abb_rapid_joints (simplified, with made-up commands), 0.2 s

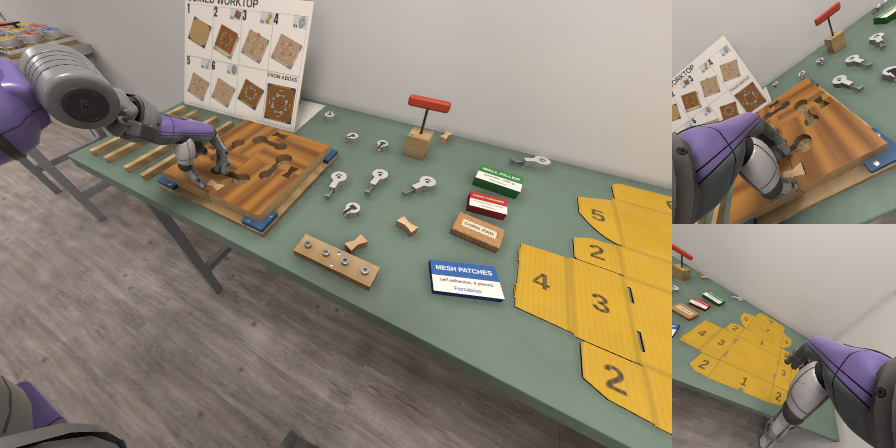R joints 118 117 -38 127 107 -93 26, 277 -417 283, 0 0 -100, 99 -17 0, 96, tips 15 -12 123, 21 106 124, 4 106 125, -13 107 122. L joints 108 106 -81 121 77 -50 25, 416 439 64, 1 0 -100, -100 -5 -1, 35, tips 15 -21 125, 24 -71 126, 7 -71 126, -10 -41 62. Torso joints 352. Base. Head 28 49. Camera 177 37 378, 58 31 -76, 47 -88 0
T_ROB_R: MoveAbsJ [117.7,117.0,-37.6,126.8,107.0,-92.9,25.9], v10, fine, tool0;
T_ROB_R: g_MoveTo 96.0;
T_ROB_R: Set_thumb [15.0,-12.1,123.0];
T_ROB_R: Set_index [21.1,105.7,124.2];
T_ROB_R: Set_middle [4.0,106.4,125.3];
T_ROB_R: Set_ring [-12.5,106.8,121.6];
T_ROB_L: MoveAbsJ [108.2,105.7,-80.5,121.4,76.7,-49.8,24.7], v10, fine, tool0;
T_ROB_L: g_MoveTo 34.9;
T_ROB_L: Set_thumb [14.6,-21.3,124.7];
T_ROB_L: Set_index [23.6,-71.1,126.0];
T_ROB_L: Set_middle [6.7,-71.2,125.9];
T_ROB_L: Set_ring [-10.2,-40.7,61.9];
Set_torso [351.6];
Set_base [0.0,0.0,0.0];
Set_head [28.1,49.1];

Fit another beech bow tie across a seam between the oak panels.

T_ROB_R: Set_thumb [14.9,-12.0,123.1];
T_ROB_R: Set_index [21.1,105.6,124.3];
T_ROB_R: Set_middle [3.9,106.3,125.3];
T_ROB_R: Set_ring [-12.6,106.7,121.6];
T_ROB_L: MoveAbsJ [108.6,105.1,-77.8,124.5,74.2,-54.1,31.4], v100, fine, tool0;
T_ROB_L: g_MoveTo 37.3;
T_ROB_L: Set_thumb [14.6,-21.1,124.7];
T_ROB_L: Set_index [23.6,-73.0,125.9];
T_ROB_L: Set_middle [6.7,-72.7,125.9];
T_ROB_L: Set_ring [-10.2,-40.7,65.9];
Set_base [0.0,0.2,0.0];
